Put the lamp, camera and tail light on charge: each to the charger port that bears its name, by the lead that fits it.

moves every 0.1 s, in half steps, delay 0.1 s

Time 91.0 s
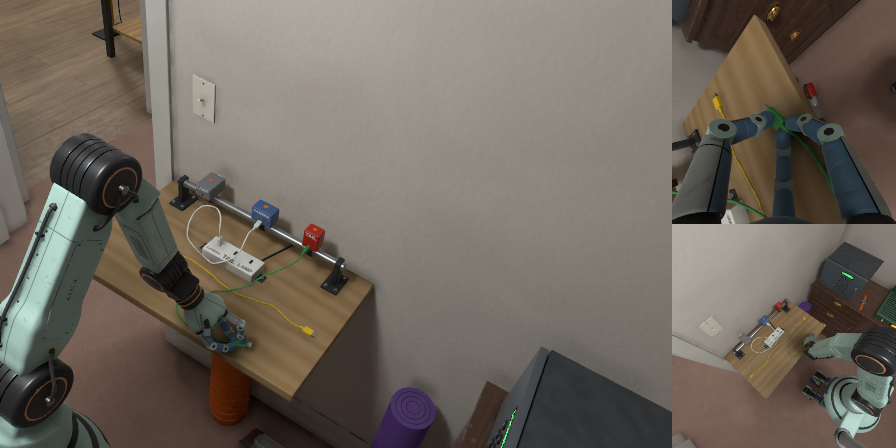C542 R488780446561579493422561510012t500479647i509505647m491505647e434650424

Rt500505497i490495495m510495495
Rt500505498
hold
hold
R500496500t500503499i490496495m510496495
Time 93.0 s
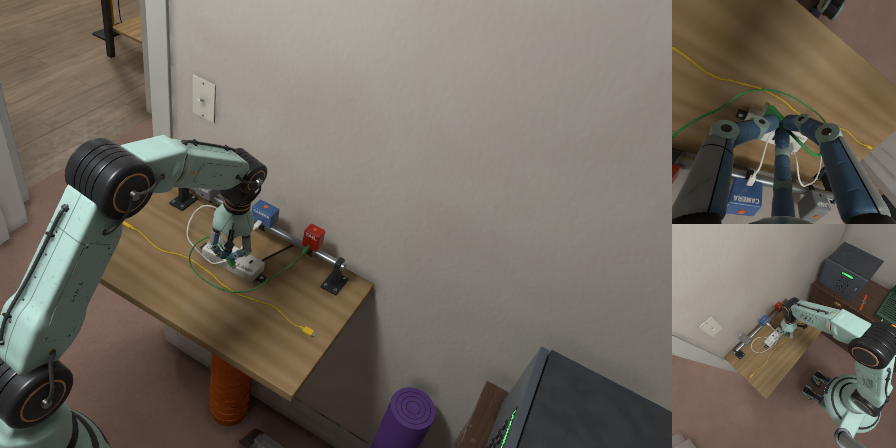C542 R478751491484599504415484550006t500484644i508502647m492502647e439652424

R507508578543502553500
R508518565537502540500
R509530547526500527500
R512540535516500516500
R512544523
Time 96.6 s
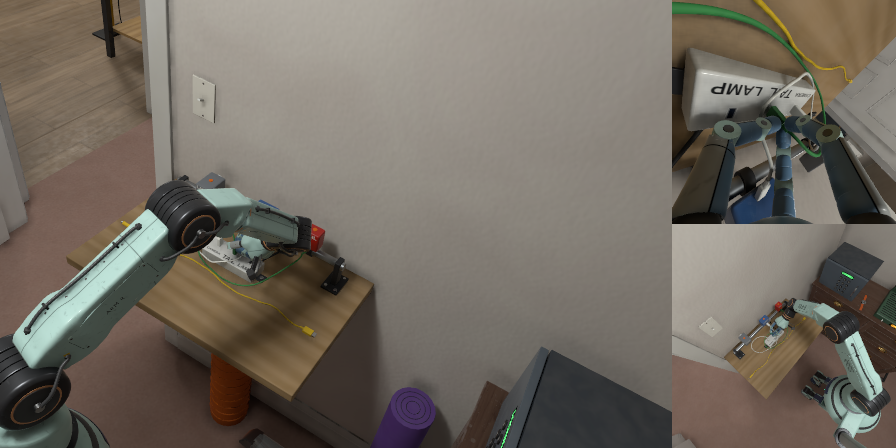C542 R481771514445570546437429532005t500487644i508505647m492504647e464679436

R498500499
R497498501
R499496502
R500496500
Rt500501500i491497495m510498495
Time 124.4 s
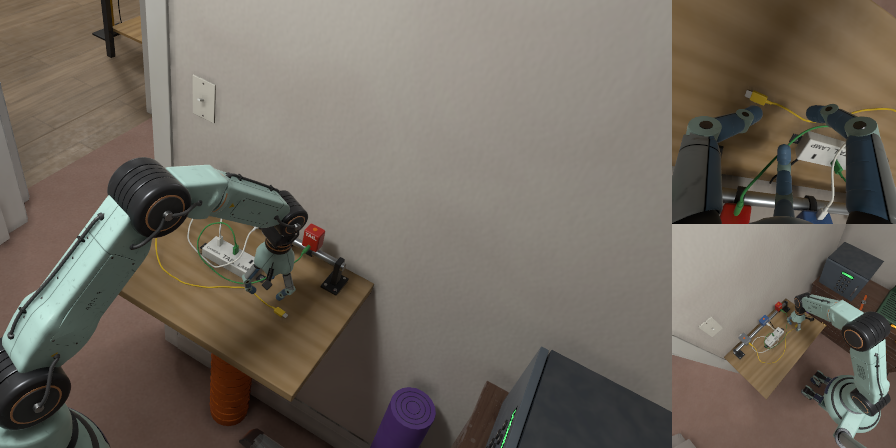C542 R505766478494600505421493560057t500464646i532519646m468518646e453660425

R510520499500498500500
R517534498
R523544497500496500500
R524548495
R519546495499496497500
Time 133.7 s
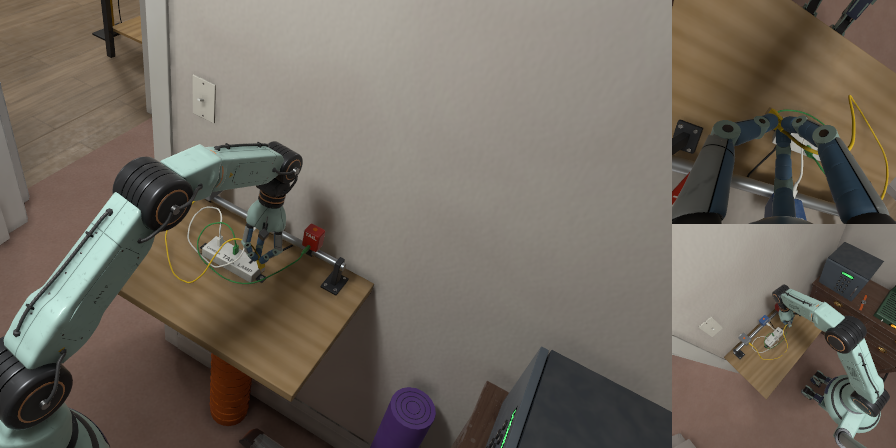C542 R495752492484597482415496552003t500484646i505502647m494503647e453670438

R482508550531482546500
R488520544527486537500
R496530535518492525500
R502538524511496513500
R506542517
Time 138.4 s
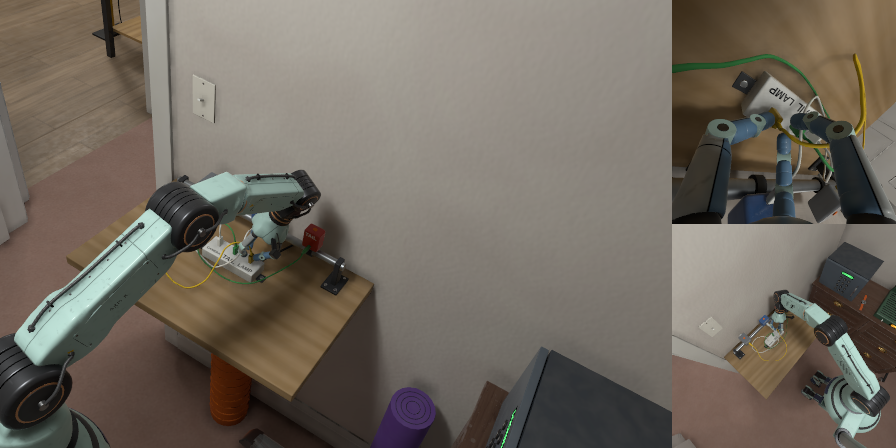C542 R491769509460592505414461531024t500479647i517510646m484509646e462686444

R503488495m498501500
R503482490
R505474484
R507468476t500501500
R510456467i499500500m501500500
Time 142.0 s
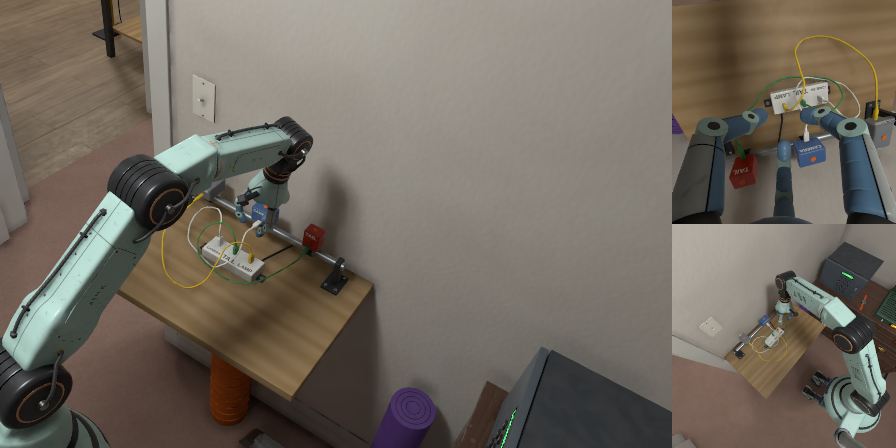C542 R493735500481598500472494596044t500470647i526515647m474515647e450664433

R488508537491572483500
R488512537495568485500
R490516536496562486500
R494524538500548488500
R497532540501530491500
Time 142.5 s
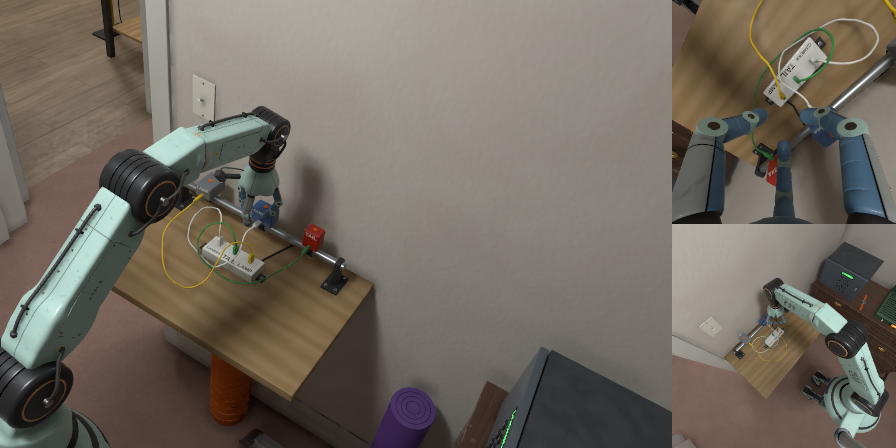C542 R490738510496600500537502593044t500470647i526515647m474515647e446666438

R501536538500516496500
R501536533
R501528522
R501518514
hold
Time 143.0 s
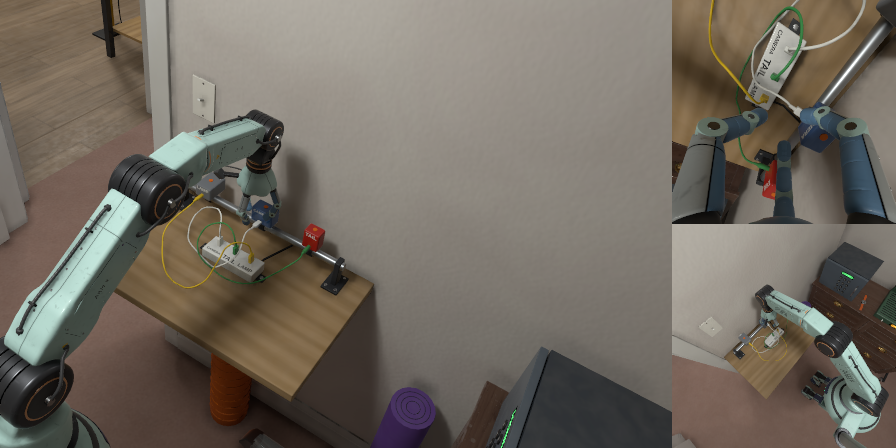C542 R490747520500600500550500587044t500470647i526515647m474515647e447674445

hold
R500500500
hold
R500502500
R498512499
R498524499
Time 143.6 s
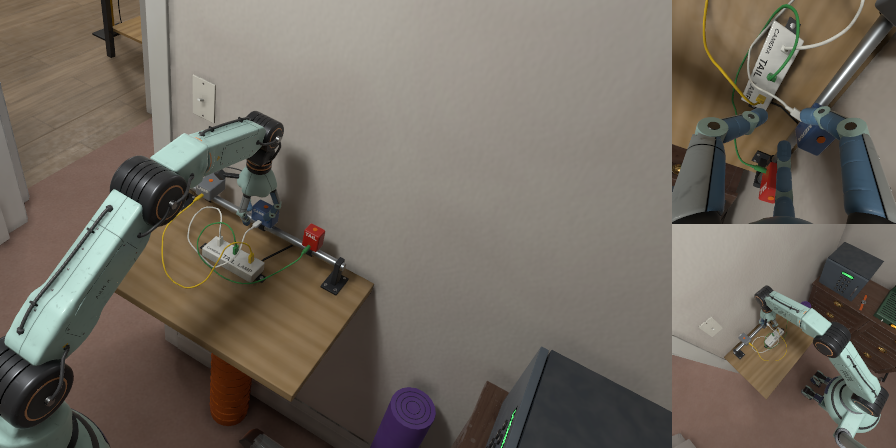C542 R490748521500600500550500587044t500470647i526515647m474515647e447675446

R497536501
R495544501
R496538502
R497528501
R498520499
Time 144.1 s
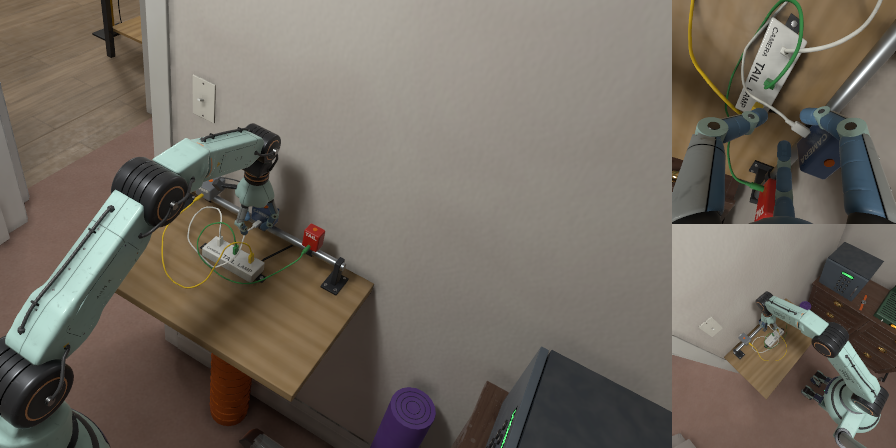C542 R489757521500600500550500587044t500470647i526515647m474515647e448676447

R500512500
hold
R500502500
hold
hold
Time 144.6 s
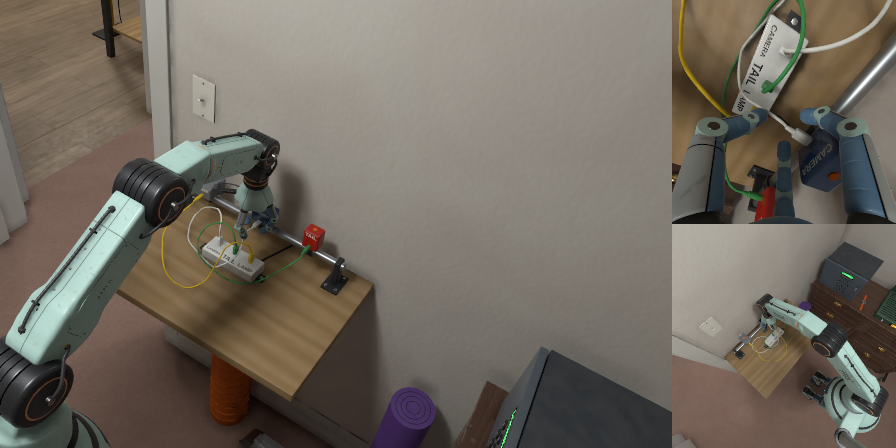C542 R489760521500600500550500587044t500470647i526515647m474515647e448677447

Ri491495500m508495500
Ri491495501m509495501
Ri490494501m509494501
Ri491495499m509495499
Rm507496499
hold
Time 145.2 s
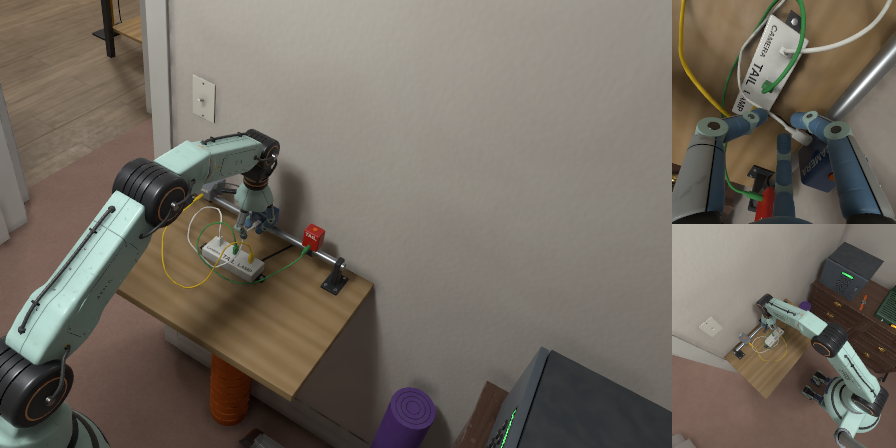C542 R489760521500600500550500587026t500470647i514508647m485509647e448677447

hold
hold
hold
R503500502500502500500
R504498505
R506498506
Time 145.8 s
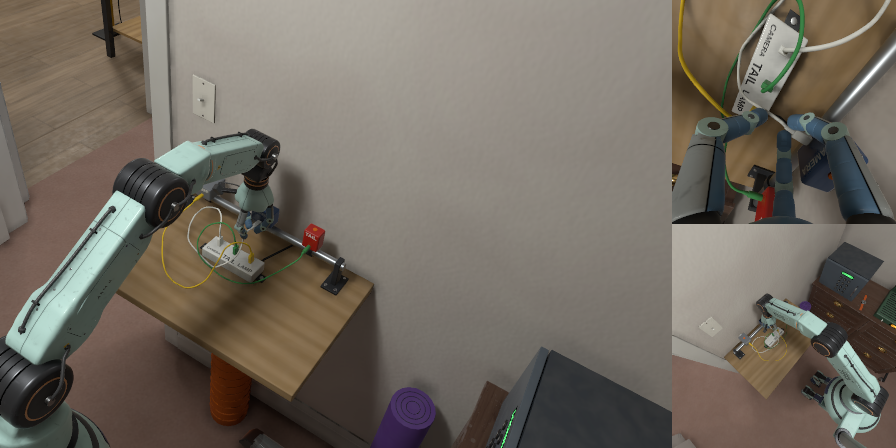C542 R490760521500600500550500586022t500470647i512507647m488507647e448677448

R506498506
Ri499502500
Ri498504500
Ri498507500m500502499
Ri497509500
Ri492507500m505499499
Ri489505500m509497500
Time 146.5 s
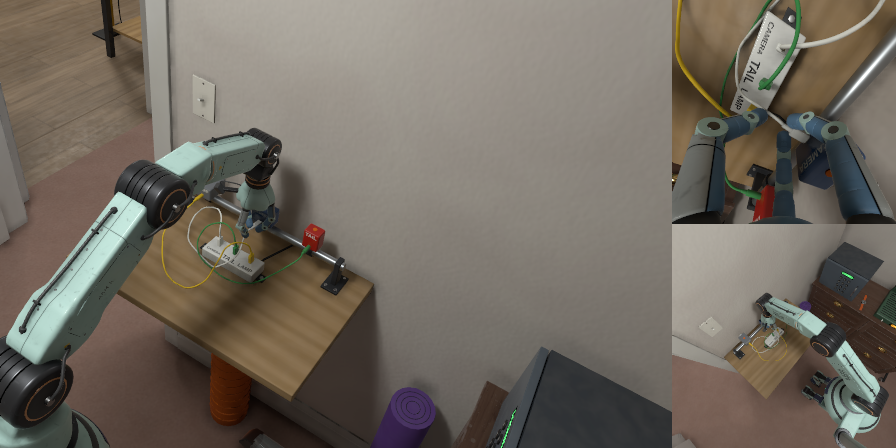C542 R490760522500600500550500586023t500470647i512506646m488507646e448678448

Ri486504499m509496500
Ri485504498m509496499
Ri483503495m513495496
Ri485503493m514496493
hold
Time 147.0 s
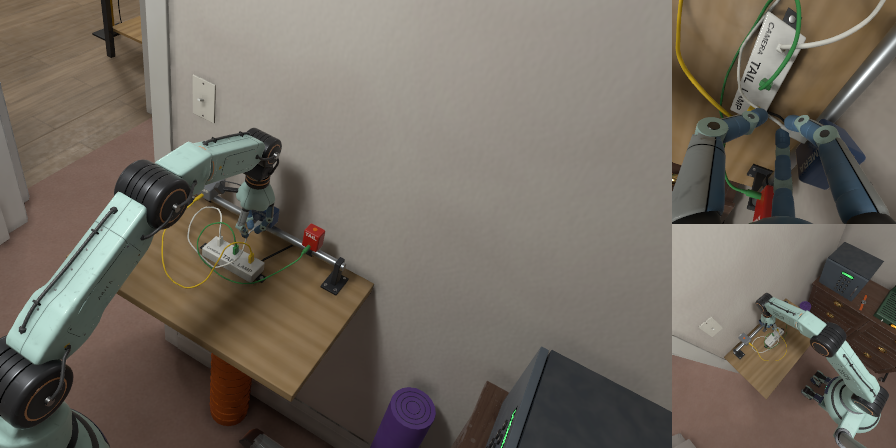C542 R490759522500600500550500586018t500470647i508505649m489504650e448678448

hold
hold
hold
R505502503
R507502504
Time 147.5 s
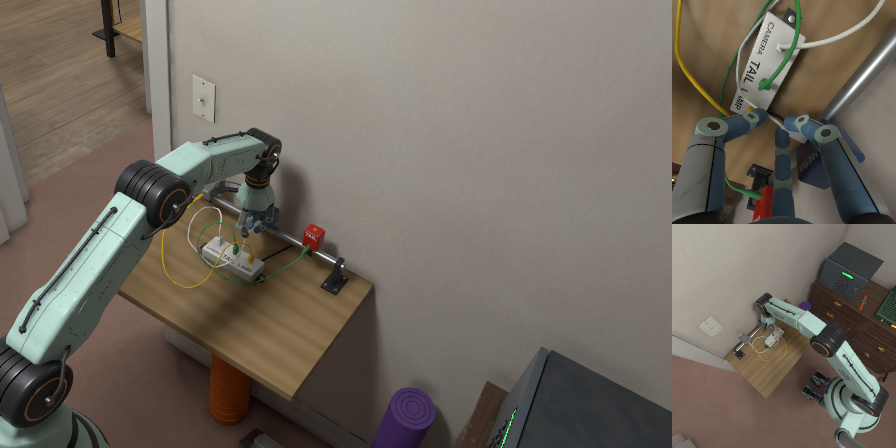C542 R490760522500600500550500586017t500470647i508504648m490503648e448678448

R509502505
R509502505
R508502507i501504499m502504498
Ri501507499m502508498
Ri501511499m501512498
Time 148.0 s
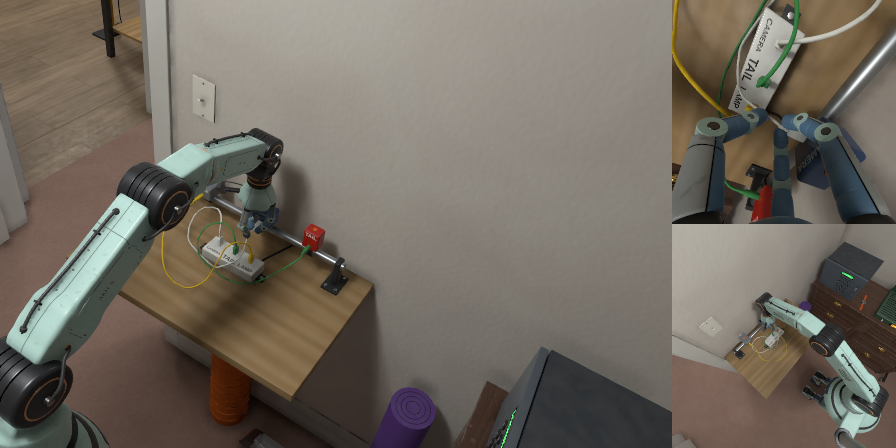C542 R491760522500600500550500586017t500470647i510501646m490501647e449680449

R504500505500500500500i498514499m504514498
Ri496516500m505515499
Ri492512500m507514500
R503498506
R502498508
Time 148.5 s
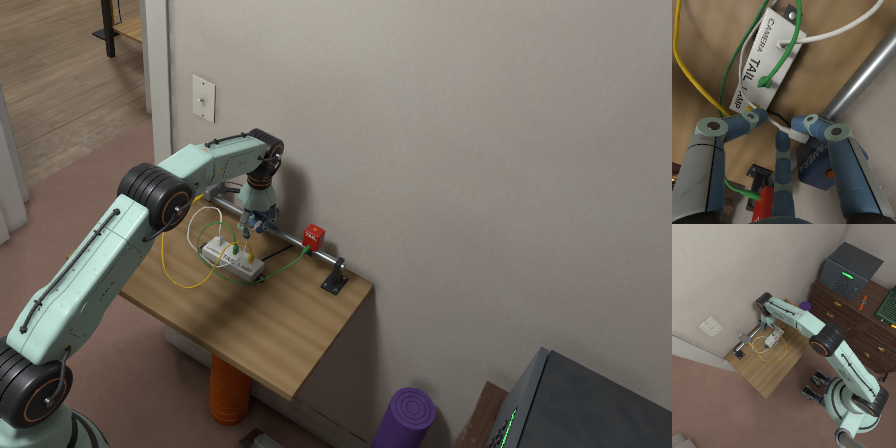C542 R491760522499600499550501586024t500470647i512512647m489505646e449680449

R502500508
hold
hold
R503500506
R502500504
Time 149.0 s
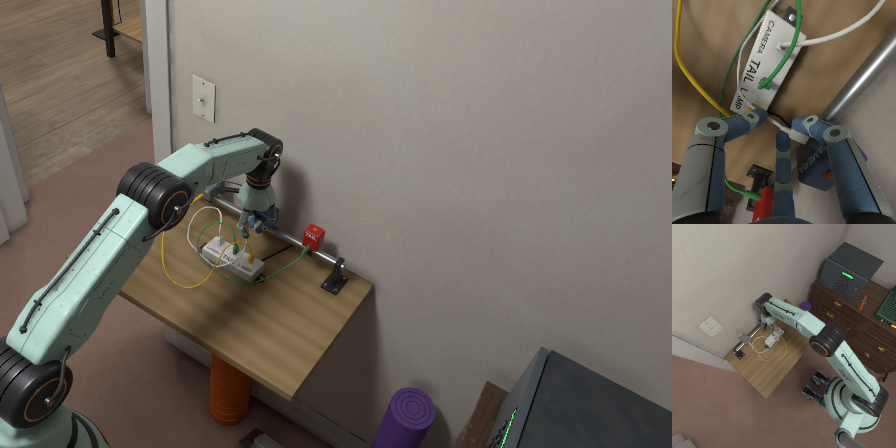C542 R491760522499600499550501586024t500470647i511513648m489506646e449680449

R501500503
R500500500
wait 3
R502500504i496501499m501498500
Ri499500500m500499500
R501500503t500498500i502501500m498502500
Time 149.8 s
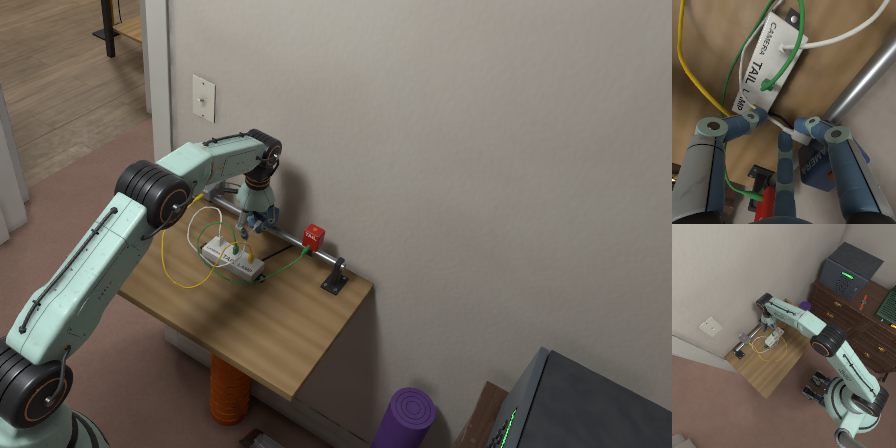C542 R490760521499600500550501586027t500470647i511516648m488508647e449678448

R500500500t500495500i504503500m497504500
Rt500492500i513506499m487510500
R499498497t500497500i514503499m484511500
R499494497t500503500i511499499m487507500
R498488499t500506500i505497499m495502500
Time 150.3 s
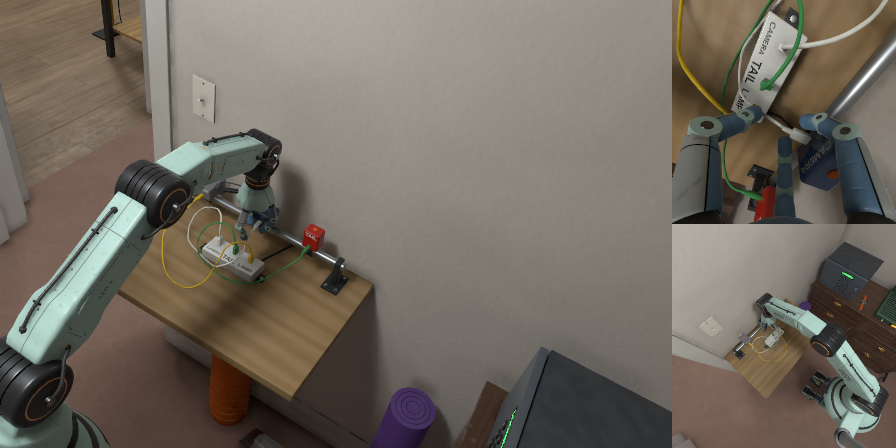C542 R490760521500600500550500586045t500463647i521519648m478514647e448678448

R498478499i501497499m500499500
R498468496
R495460492
R494460490i500499500
R495472492
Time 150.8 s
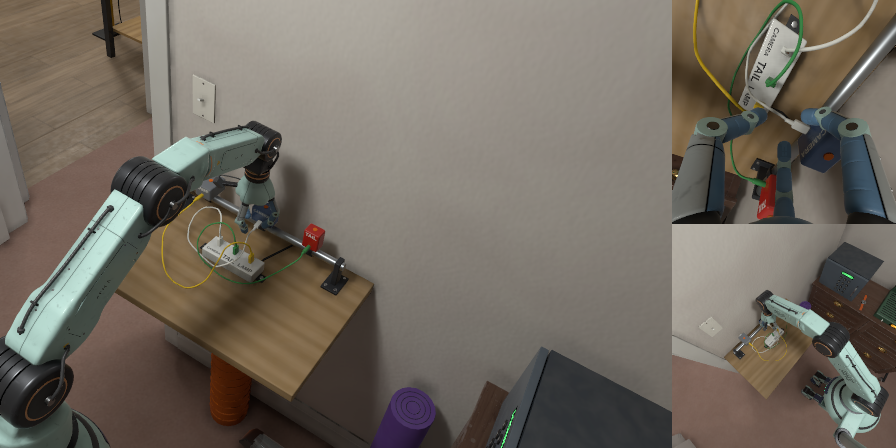C542 R490753520500600500550500586045t500469647i526516647m473516647e447675446

hold
R500500500
hold
hold
R500494496
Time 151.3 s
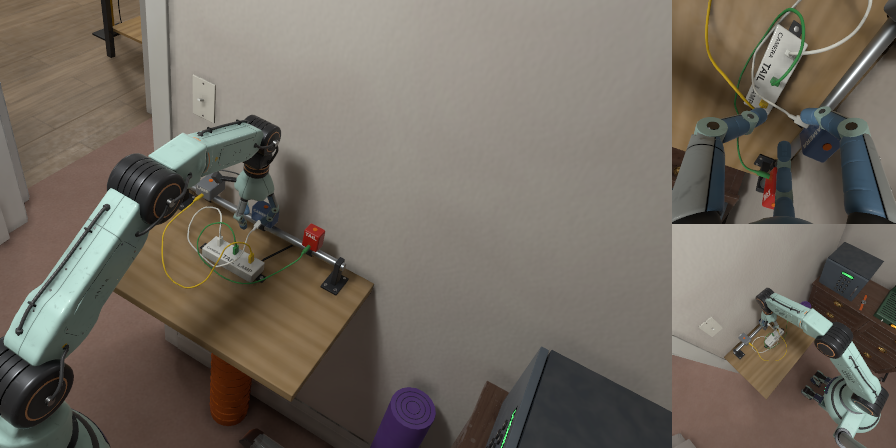C542 R489749519500600500550500586045t500469647i526515647m473516647e447673445

R502486489
R502474480
R502466469
R504462454
R506464443
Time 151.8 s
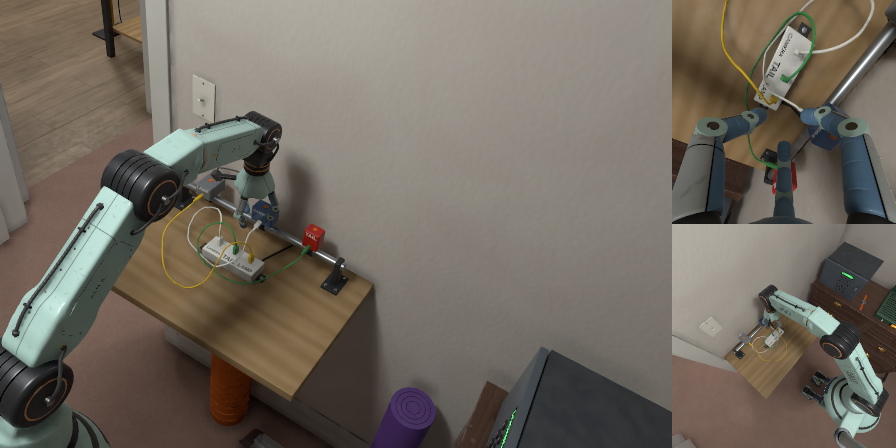C542 R489743513500600500550500586045t500469647i526515647m473516647e446668441

R504470442
R503478448
R503488463
R503492476
R502496489
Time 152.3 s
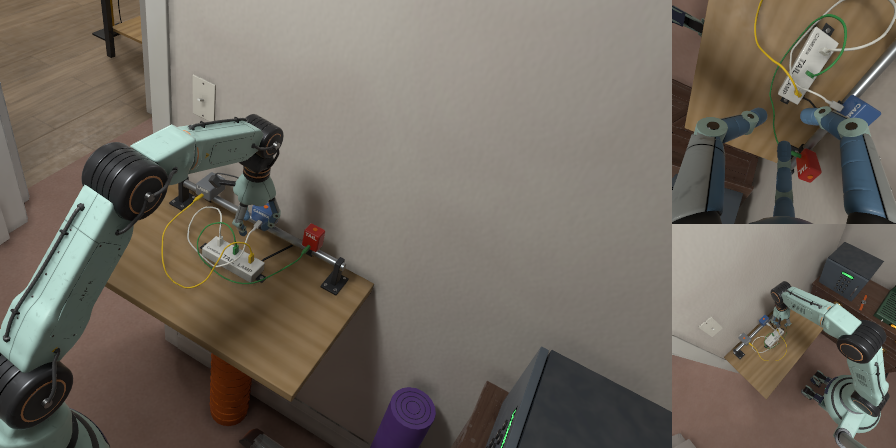C542 R490737500500600500550500586045t500469647i526515647m473516647e443657431

hold
R500502500
hold
hold
hold
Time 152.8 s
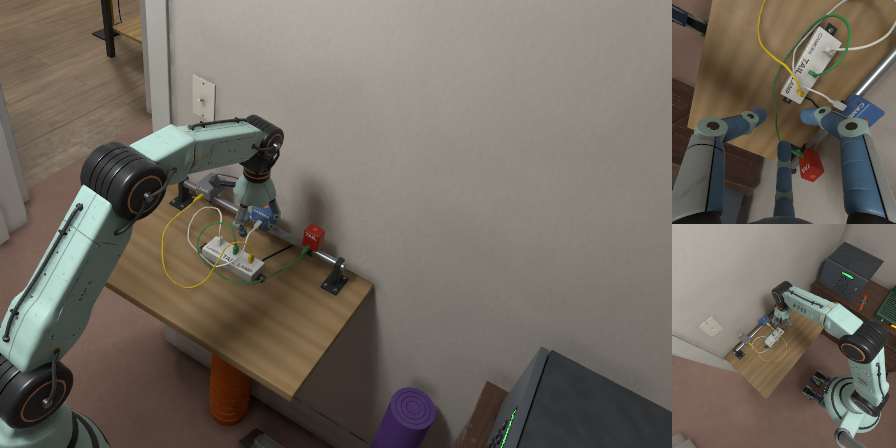C542 R490737499500600500550500586045t500469647i526515647m473516647e442657430

hold
hold
hold
hold
hold
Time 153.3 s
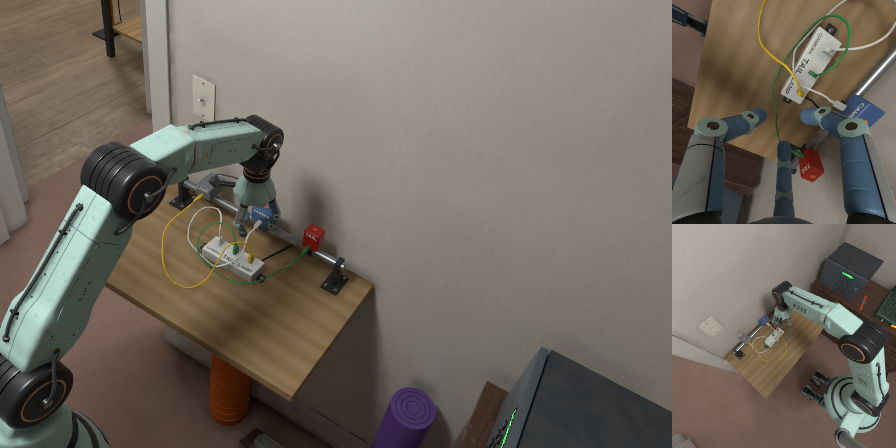C542 R490737499500600500550500586045t500469647i526515647m473516647e442657430

done
